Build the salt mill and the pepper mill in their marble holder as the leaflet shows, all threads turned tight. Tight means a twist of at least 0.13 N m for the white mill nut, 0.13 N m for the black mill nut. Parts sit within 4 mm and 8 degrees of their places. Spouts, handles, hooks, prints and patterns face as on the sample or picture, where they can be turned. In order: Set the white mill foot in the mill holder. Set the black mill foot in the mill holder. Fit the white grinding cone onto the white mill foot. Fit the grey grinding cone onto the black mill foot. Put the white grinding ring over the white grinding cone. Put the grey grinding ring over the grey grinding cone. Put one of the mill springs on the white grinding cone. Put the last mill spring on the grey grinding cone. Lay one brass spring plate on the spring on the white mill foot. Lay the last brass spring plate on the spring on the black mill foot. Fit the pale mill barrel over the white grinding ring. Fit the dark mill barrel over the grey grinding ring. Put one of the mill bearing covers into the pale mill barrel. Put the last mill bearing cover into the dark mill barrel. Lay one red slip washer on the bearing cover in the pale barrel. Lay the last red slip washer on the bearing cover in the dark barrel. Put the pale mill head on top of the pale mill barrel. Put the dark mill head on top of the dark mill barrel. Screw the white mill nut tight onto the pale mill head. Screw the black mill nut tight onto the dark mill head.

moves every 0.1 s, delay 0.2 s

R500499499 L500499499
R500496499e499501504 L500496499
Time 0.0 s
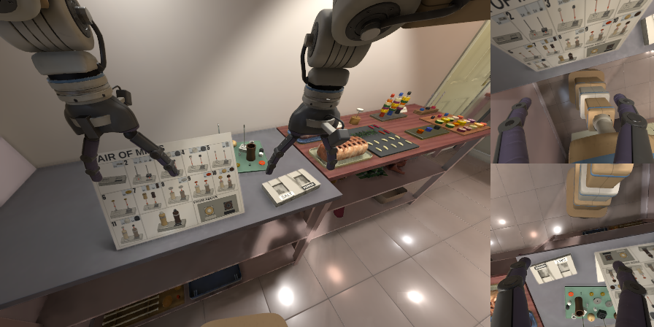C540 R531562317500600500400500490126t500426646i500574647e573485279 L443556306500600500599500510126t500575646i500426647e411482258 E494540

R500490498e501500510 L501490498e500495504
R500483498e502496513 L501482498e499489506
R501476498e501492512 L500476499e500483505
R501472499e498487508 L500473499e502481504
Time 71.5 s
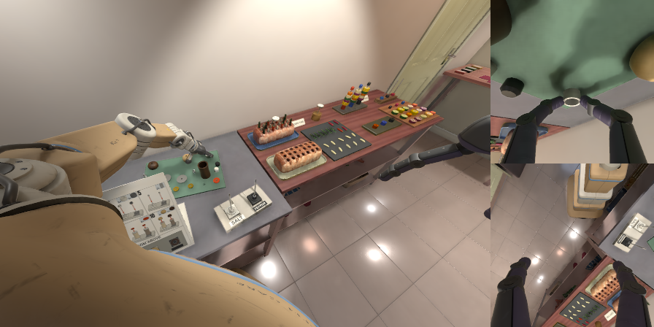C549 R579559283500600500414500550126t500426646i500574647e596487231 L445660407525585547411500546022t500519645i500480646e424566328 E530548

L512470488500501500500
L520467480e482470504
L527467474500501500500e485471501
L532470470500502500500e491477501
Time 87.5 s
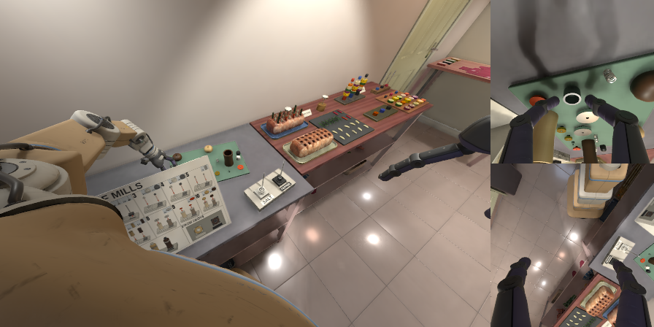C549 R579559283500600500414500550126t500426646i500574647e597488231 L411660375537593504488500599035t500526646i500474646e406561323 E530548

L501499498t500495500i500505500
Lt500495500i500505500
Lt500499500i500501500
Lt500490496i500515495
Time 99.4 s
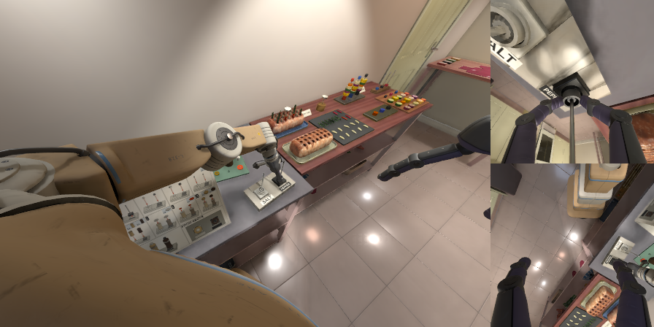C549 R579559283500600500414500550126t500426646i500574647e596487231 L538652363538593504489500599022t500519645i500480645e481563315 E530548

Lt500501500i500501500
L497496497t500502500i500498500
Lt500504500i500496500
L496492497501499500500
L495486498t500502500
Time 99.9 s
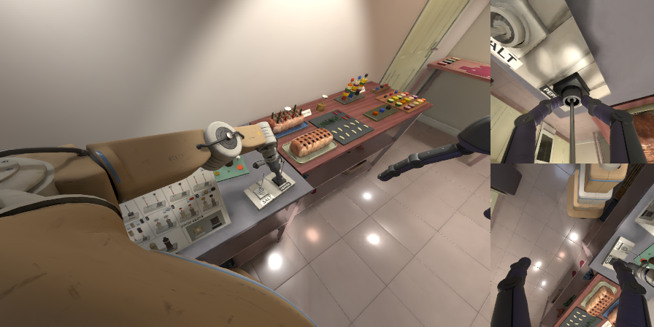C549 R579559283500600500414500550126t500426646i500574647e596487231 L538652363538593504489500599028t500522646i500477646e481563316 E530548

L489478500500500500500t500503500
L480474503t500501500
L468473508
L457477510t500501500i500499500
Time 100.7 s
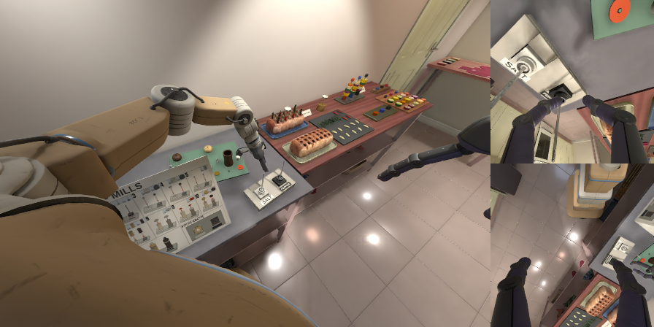C549 R579559283500600500414500550126t500426646i500574647e596487231 L515637370537593506486500599025t500521645i500480645e450549334 E530548

L452495512500488501500t500499500i500500501e465494502
L452495513500487500500t500501500i500498501e466496500
L451496513499486500500e467498497
L451495513500486500500
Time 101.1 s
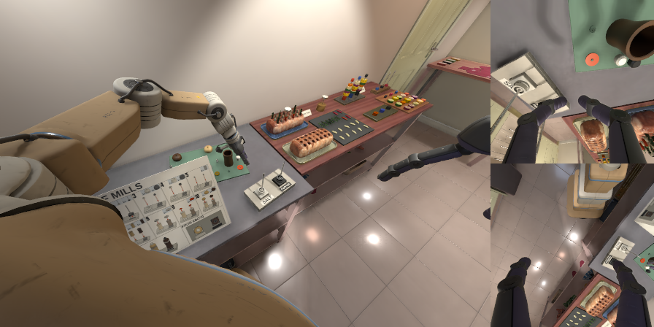C549 R579559283500600500414500550126t500426646i500574647e596488231 L494636377536593512469499595021t500519646i500482646e432546335 E530548

L451496513500485500500
L453496513500485500500
L454500514500486501500
L457507517500486501500
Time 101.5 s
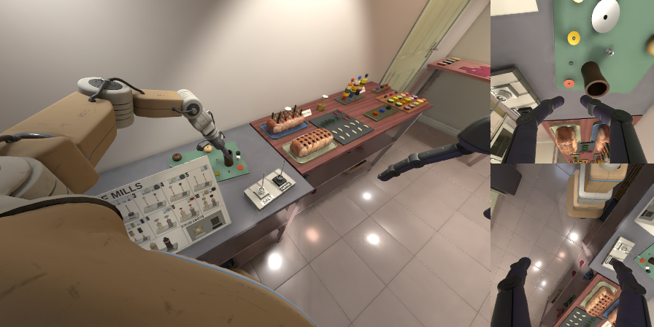C549 R579559283500600500414500550126t500426646i500574647e596487231 L473635383533593519449500586024t500521646i500480647e417545332 E530548

L467519520500486500500
L479530521500487500500
L493531517501490500500
L502528512501492501500
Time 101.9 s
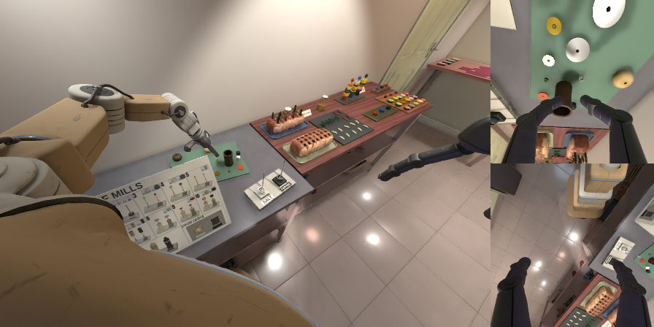C549 R579559283500600500414500550126t500426646i500574647e597488231 L459641392529593524434501576024t500521646i500480647e415548331 E530548

L505519507501495501500
L505510503501497500500
L503503500
hold
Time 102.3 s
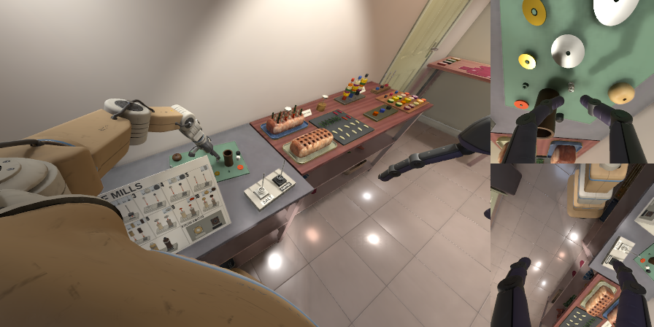C549 R579559283500600500414500550126t500426646i500574647e596488230 L459653397526593527427500568024t500521646i500480647e426558331 E530548

hold
hold
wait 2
L501498497
L503498498
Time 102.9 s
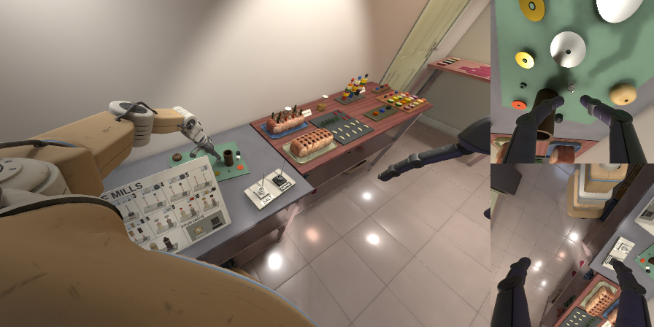C549 R579559283500600500414500550126t500426646i500574647e596487231 L459653397526593528427500568024t500521646i500480647e427558331 E530548

hold
hold
hold
hold
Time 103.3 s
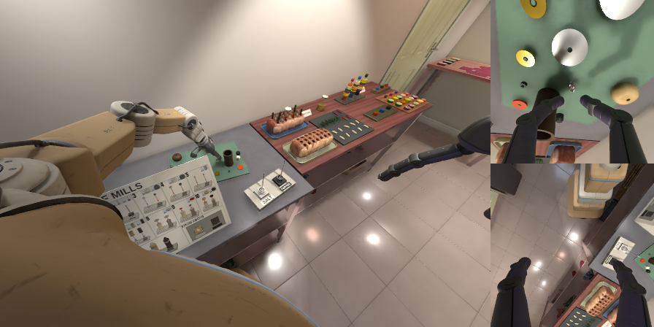C549 R579559283500600500414500550126t500426646i500574647e596488231 L460653398526593528427500568024t500521646i500480647e428558331 E530548

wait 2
L500501498
L500505498
L501510498
L501512498
L501509497
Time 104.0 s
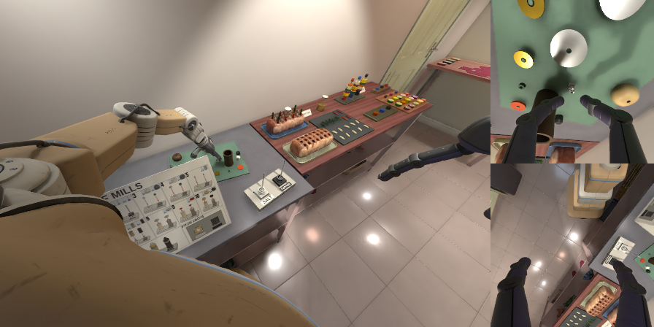C549 R579559283500600500414500550126t500426646i500574647e596488231 L460655398526593527427500568024t500521646i500480647e431561331 E530548

L500505497t500495500i500506500
L500502497
L500501497i500506500
Lt500495500i500506500
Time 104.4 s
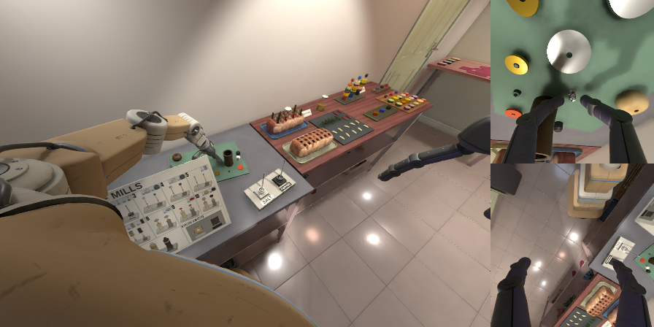C549 R579559283500600500414500550126t500426646i500574647e596487231 L460659398526593527427500568023t500520646i500480647e434564330 E530548

L500498497i500506500
L500498497t500495500i500506499
Lt500498499i500504498
Lt500495498i500509496
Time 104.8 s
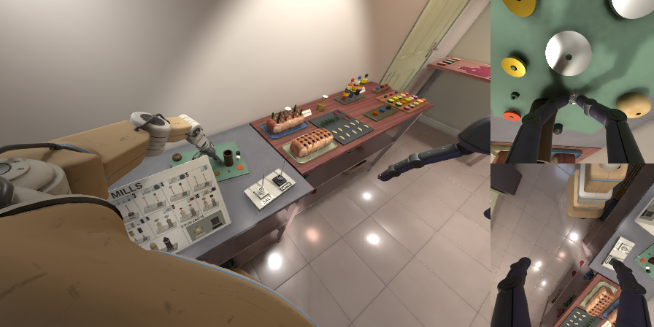C549 R579559283500600500414500550126t500426646i500574647e596487231 L460660398526593528427500568010t500514646i500487647e435565330 E530548

Lt500495497
L500498497t500494498i500509497
hold
hold
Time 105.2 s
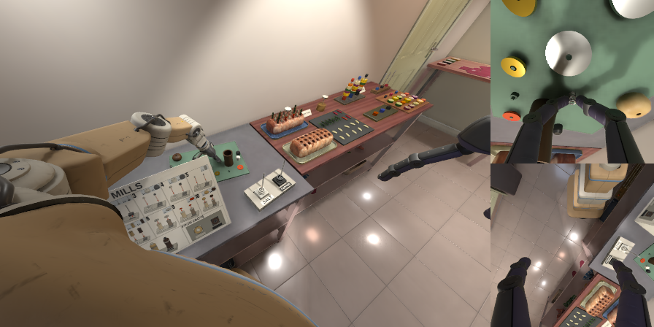C549 R579559283500600500414500550126t500426646i500574647e596488231 L460661398526593528427500568008t500513646i500488647e436565330 E530548

hold
hold
L499498496
hold
hold
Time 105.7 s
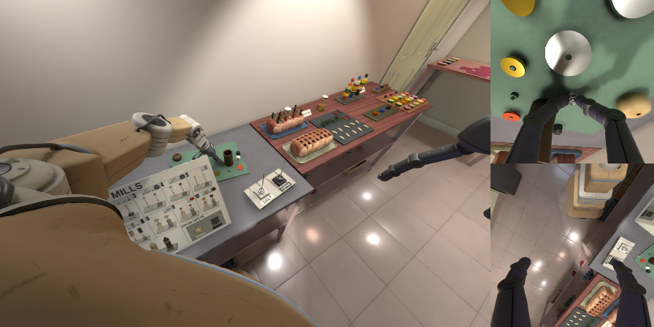C549 R579559283500600500414500550126t500426646i500574647e596488231 L460661398526593528427500568008t500513646i500488647e435565330 E530548

L500497496
hold
hold
L501491497
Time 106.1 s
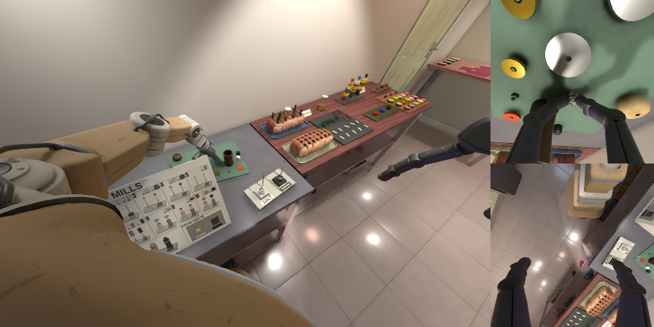C549 R579559283500600500414500550126t500426646i500574647e596488231 L460661398525593528427500568008t500513646i500488647e435565330 E530548

L501482497
L500472497
L500464496
L501454496
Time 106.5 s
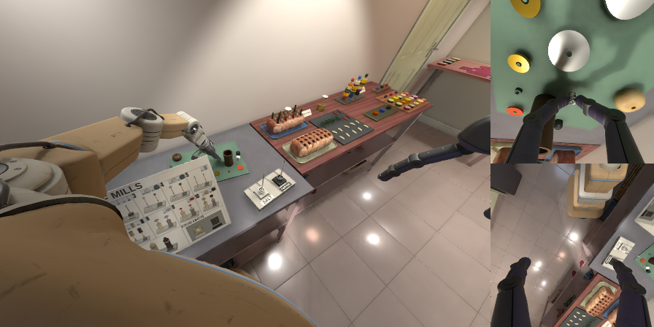C549 R579559283500600500414500550126t500426646i500574647e596487231 L460656398525593528427500568008t500513646i500488647e431562331 E530548

L503446496
L505443494e486466503
L507443492
L509445489
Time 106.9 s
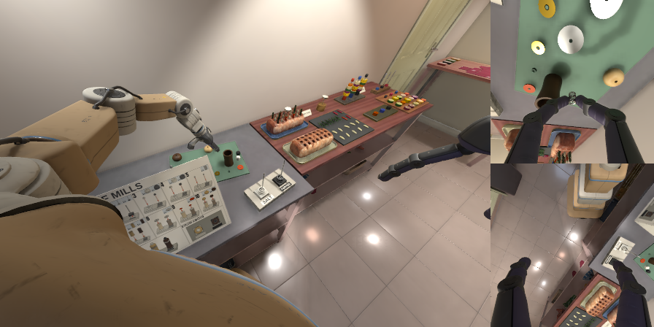C549 R579559283500600500414500550126t500426646i500574647e596488230 L461633396526592528427499568008t500513646i500488647e418546332 E530548

L514445486
L521452480
L528460474
L535472467
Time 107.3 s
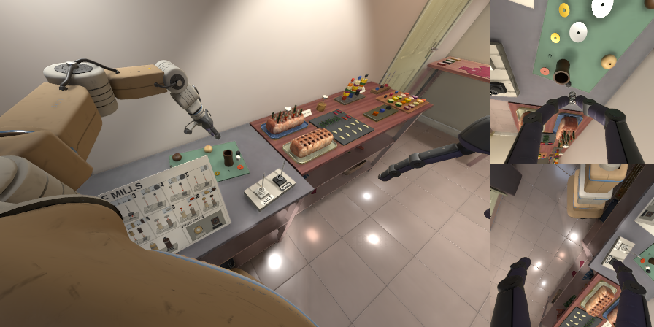C549 R579559283500600500414500550126t500426646i500574647e596487231 L467611391526592528427499568008t500513646i500488647e414535331 E530548

L539483462e514490504
L541488461
L542489460
L541490461499501500500
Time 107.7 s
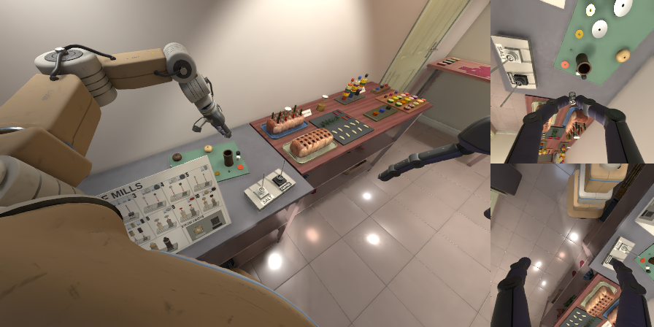C549 R579559283500600500414500550126t500426646i500574647e596488231 L482603376525592528427499568008t500513646i500488647e418531332 E530548

L541491461e532488505
L541496461e537487504
L539504462e540494503
L537517464
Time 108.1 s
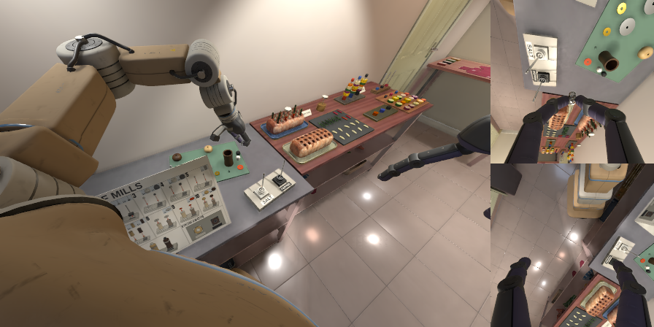C549 R579559283500600500414500550126t500426646i500574647e596487231 L497600362525593528427499568008t500513646i500488647e427528334 E530548

L532528467
L523530476
L516527483
L509519489
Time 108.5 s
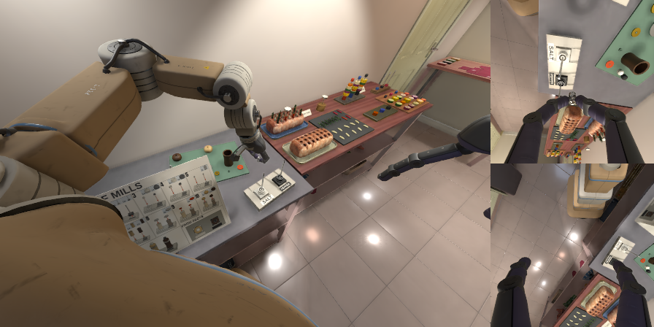C549 R579559283500600500414500550126t500426646i500574647e596487231 L513611347525593527427500568008t500513646i500488647e445531335 E530548

L505512493
L502505496
L500500498
hold
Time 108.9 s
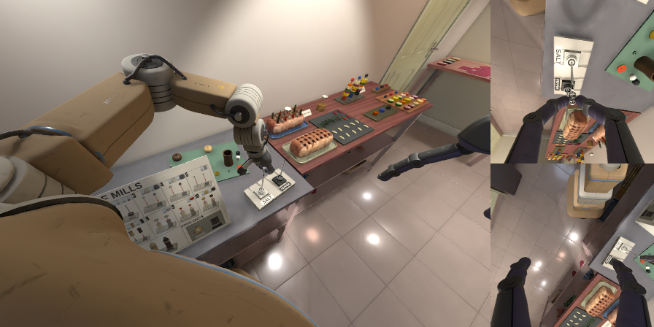C549 R579559283500600500414500550126t500426646i500574647e596487231 L516617344525593527427500568008t500513646i500488647e449535335 E530548

hold
hold
hold
L499499501
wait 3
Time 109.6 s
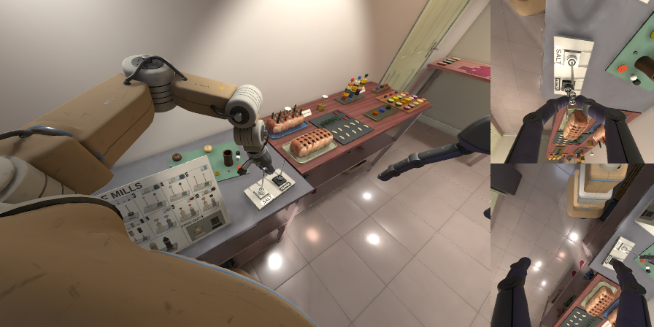C549 R579559283500600500414500550126t500426646i500574647e596487231 L516617345525593527427500569008t500513646i500488647e449535335 E530548

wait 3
L500499498
L500501498
L500502498
L499503498
L499503498
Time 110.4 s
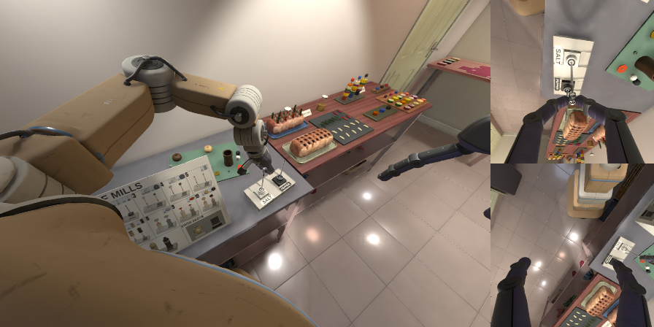C549 R579559283500600500414500550126t500426646i500574647e596487231 L516618345525593527427500568008t500513646i500488647e449536335 E530548

L500503498
L500503499
L499503499
L499502499
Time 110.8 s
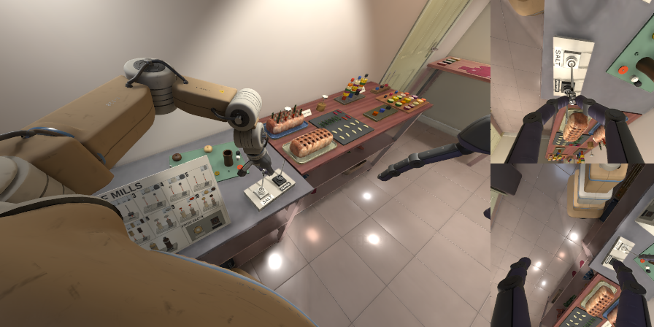C549 R579559283500600500414500550126t500426646i500574647e596487231 L516619345525593527427500569008t500513646i500488647e449537335 E530548

hold
hold
hold
L500503498
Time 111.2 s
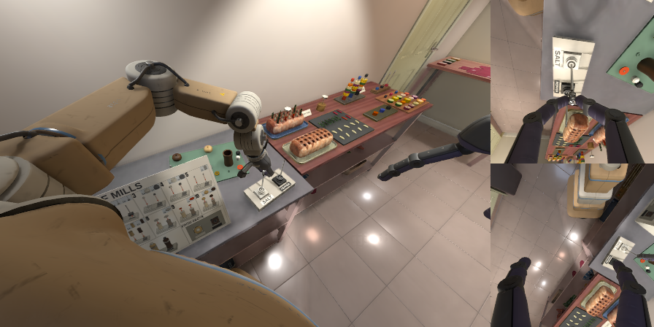C549 R579559283500600500414500550126t500426646i500574647e596487231 L516621345525593527427500569008t500513646i500488647e449538335 E530548

L500509498
L499516498
L499524499
L500535499
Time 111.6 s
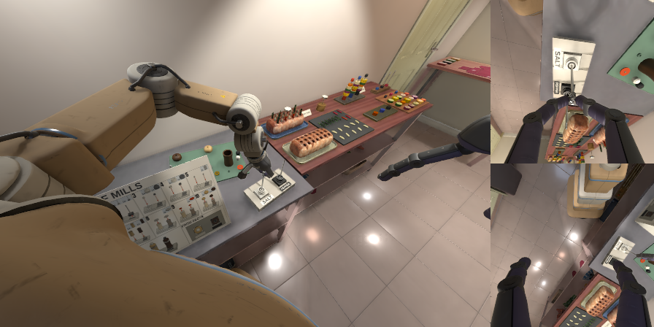C549 R579559283500600500414500550126t500426646i500574647e596487231 L516624345525593527427500568008t500513646i500488647e449541335 E530548

L500542498e503525497
L499538498500500499500e503522496
L499529499
L499520498
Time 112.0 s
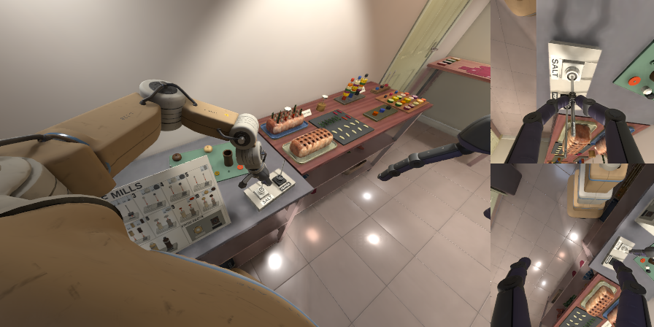C549 R579559283500600500414500550126t500426646i500574647e596487231 L516640345525593527427500568008t500513646i500488647e451550333 E530548

L499512498
L500506499
L500503499
hold
